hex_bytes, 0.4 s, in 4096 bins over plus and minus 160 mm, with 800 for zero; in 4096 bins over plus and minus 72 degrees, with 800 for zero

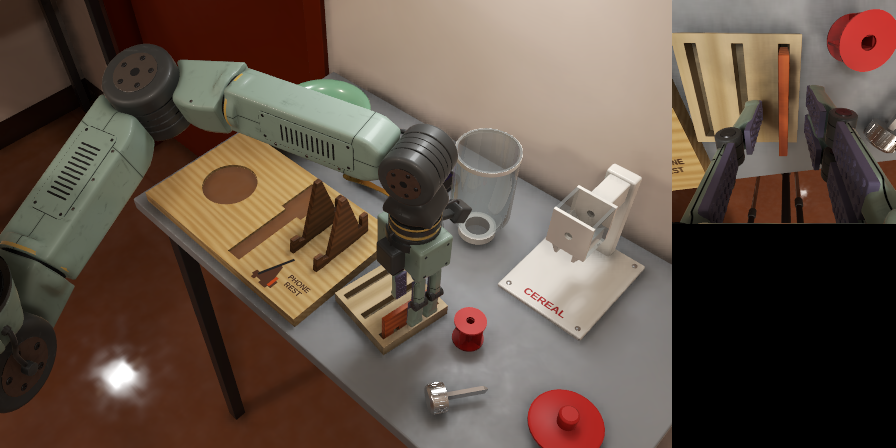R 63 783 562, 0 100 -1, 58 0 -82, 36. Base. Camera 853, -4 74 67, 100 5 0

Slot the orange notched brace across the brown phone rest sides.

8007FF843801800807B2F800800800
